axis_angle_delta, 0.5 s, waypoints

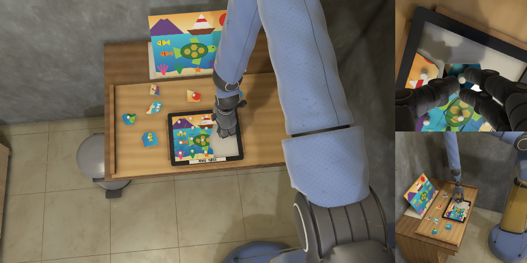R 162 -685 77, 1 0 -100, -27 96 0, 2, tips 0 -14 177, 15 13 179, -15 8 177. Base. Camera 322 -210 1348, -5 -35 -94, -99 14 0

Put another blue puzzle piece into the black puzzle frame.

position: 1.8 -0.6 -1.9; rotation: -0.05 -0.03 1.00 4.7; gripper: 0.0; thumb: 0.0 0.4 -0.1; index: 0.0 -0.6 -0.2; middle: 0.0 0.0 0.0
base: 0.0 0.0 0.0
